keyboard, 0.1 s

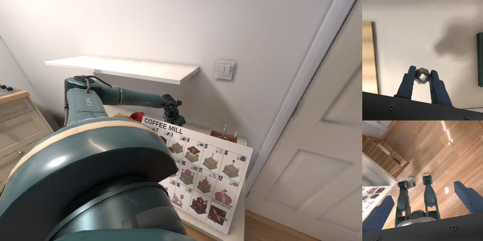R 382 140 -12, 0 100 0, 54 0 -84, 110. L -17 462 579, 20 95 25, 77 0 -64, 26. Base. Head 57 34. Camera 558, 0 56 83, 100 0 0

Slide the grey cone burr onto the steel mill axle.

L> d22 r6 s9 i2 q2 x26
